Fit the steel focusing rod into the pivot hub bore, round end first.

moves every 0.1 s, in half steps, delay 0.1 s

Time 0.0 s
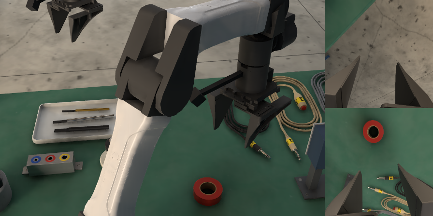C538 R530637400498600500432499574075 L430639508501600499432501573075

hold
L516502494506504495500
L543506483518508487496
L568512459527516480500
L586516428532526473496
L597510404534532466500
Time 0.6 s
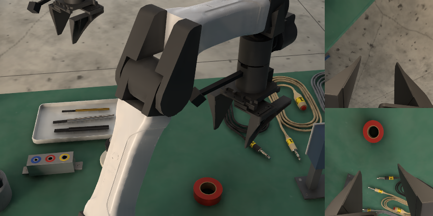C538 R530637400498600500432499574075 L432640506502600501434500575071

L597506391533536462495
L590508383531534459500
L581510378527534457496
L570512372523534455500
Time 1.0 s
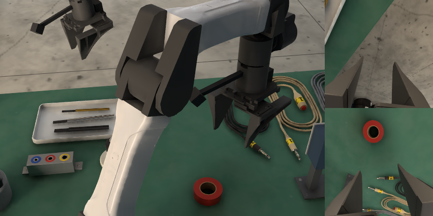C538 R530637400498600500432499574075 L443643490514599511448498586062

L561512366520534455497
L548512364516534453500
L536512361511536454500
L521512368508534457500
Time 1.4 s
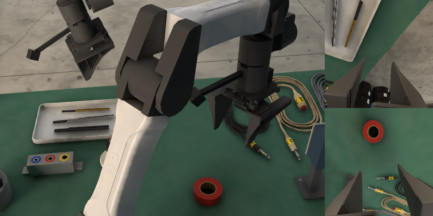C538 R530637400498600500432499574075 L449646470529595513465498594055

L507512380505532462500
L501510401503526469500
L498506426502518475500
L503502453502510480500
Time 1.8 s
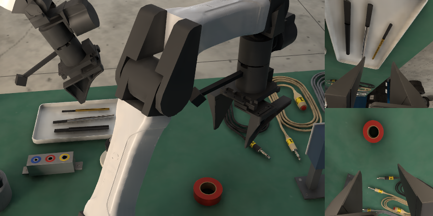C538 R530637400498600500432499574075 L448650452544590508483499599055

hold
L508494491
hold
hold
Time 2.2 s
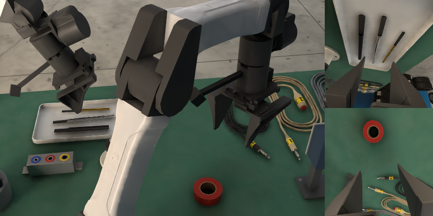C538 R530637400498600500432499574075 L448651446548587506488500599055

hold
hold
L503498497501500494476
L509518490498504494500
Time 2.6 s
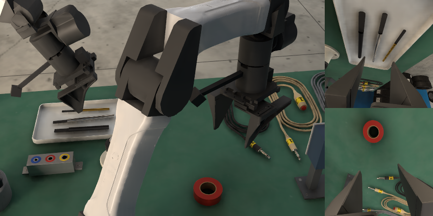C538 R530637400498600500432499574075 L448650446550587506488499599055

L516538482496508493500
L515554477495510494500
L511562478
L507564484497508500500
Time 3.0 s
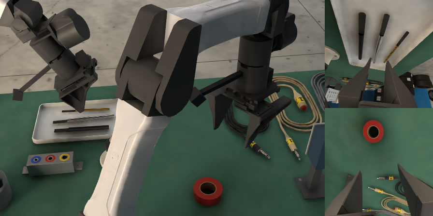C538 R530637400498600500432499574075 L449653445551586505489500599031

L504554489
L504542492
L503532495500504500500
L502526496
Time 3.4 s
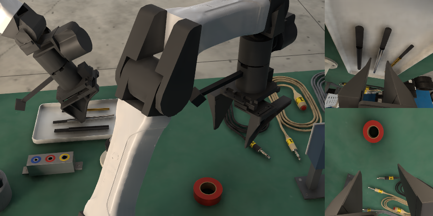C538 R530637400498600500432499574075 L449660444551586504490501600031

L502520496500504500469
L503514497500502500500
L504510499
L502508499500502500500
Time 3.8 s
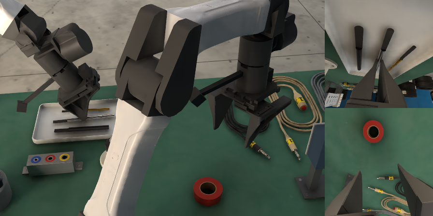C538 R530637400498600500432499574075 L450660444552585504491501600007

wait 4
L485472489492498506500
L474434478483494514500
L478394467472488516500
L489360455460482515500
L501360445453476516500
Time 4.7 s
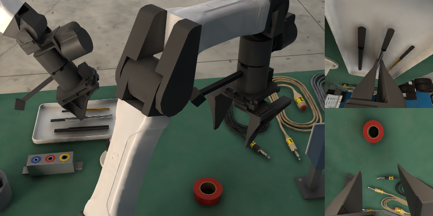C538 R530637400498600500432499574075 L448658443548588502489503599007

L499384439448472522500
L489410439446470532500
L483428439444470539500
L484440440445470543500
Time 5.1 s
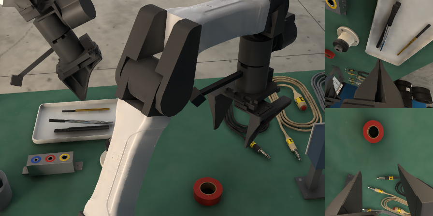C538 R530637400498600500432499574075 L453639437549587490481521596000

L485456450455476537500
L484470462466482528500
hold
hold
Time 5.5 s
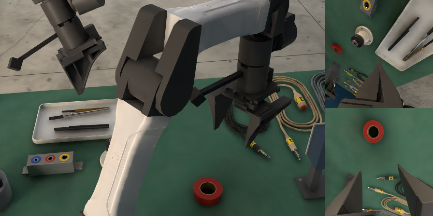C538 R530637400498600500432499574075 L453631431540589478469536588000

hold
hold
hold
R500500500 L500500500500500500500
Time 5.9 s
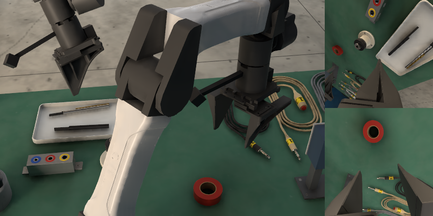C538 R530637400498600500432499574075 L451631429536590474465539585000

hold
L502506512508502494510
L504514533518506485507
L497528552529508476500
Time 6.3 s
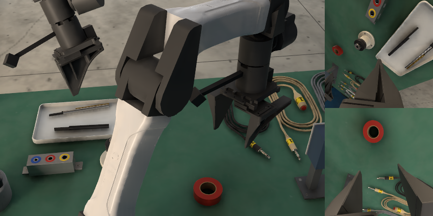C538 R530637400498600500432499573075 L451631429536590474465539585010

L482544569539510472507
L471550581546512467516
L465554586548512468500
L462558586550512469508
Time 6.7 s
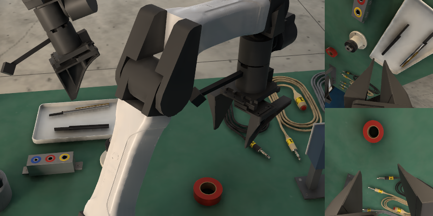C538 R530637400498600500432499573075 L447636434540590483470531590020

L458562584549512472500
L456562578548512476504
L455558571543510480500
L462550560536508483500
